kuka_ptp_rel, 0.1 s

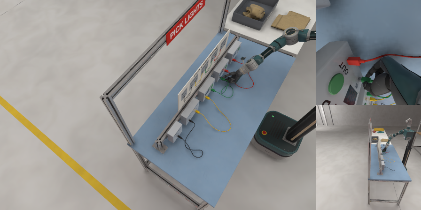R joints 66 2 -103 63 36 -23 -125, 640 237 909, 71 70 -6, -11 3 -99, 1, tips 14 36 124, 16 59 125, 7 45 63, -10 43 56, -22 41 51. Torso joints 797. Base. Camera 371 1277 2252, 36 -36 -86, -80 -59 -9

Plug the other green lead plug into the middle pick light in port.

PTP_REL {A1 0.37, A2 -0.22, A3 -0.39, A4 -0.34, A5 1.22, A6 0.19, A7 -0.45}
GRIP(0.0)
